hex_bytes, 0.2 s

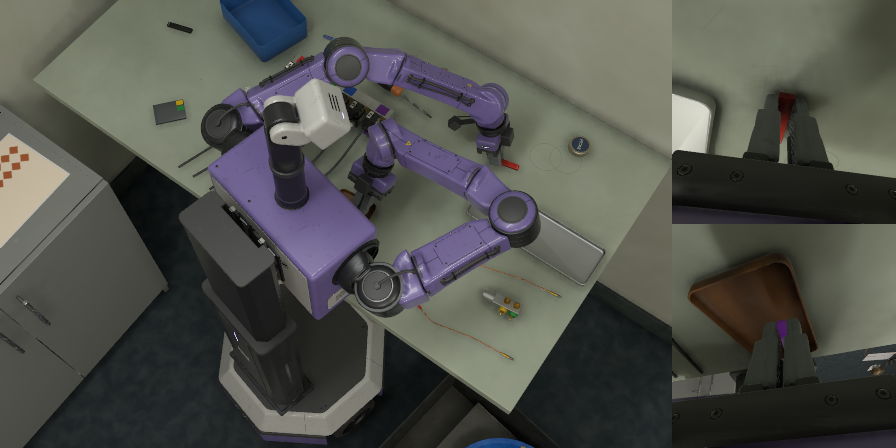R 21 1656 818, -27 90 -35, 78 -1 -63, 9. L 355 1698 974, 24 97 -11, 41 0 91, 14. Base. Camera 1714, -2 90 43, 100 2 0

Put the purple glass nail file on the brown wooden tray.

7E979982C800800800ECC800800800800800800E69800800800
